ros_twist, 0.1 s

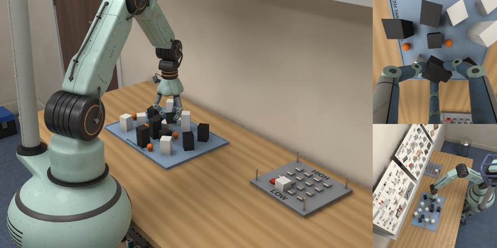R 463 242 136, -1 1 -100, 88 -47 -1, 35, tips 0 -24 145, 23 12 145, -24 12 145. Base. Camera -468 -1102 897, 54 72 -44, 79 -61 -3

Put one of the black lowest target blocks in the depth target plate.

twist: {linear: {x: 0.056, y: -0.238, z: -0.014}, angular: {x: 0.04, y: -0.05, z: -0.58}}
gripper: {position: 0.021}
thumb: {thumb_x: 0.000, thumb_y: 0.000, thumb_z: 0.000}
index: {index_x: 0.000, index_y: 0.000, index_z: 0.000}
middle: {middle_x: 0.000, middle_y: 0.000, middle_z: 0.000}
cmd_vel: {linear: {x: 0.000, y: 0.000}, angular: {z: 0.00}}
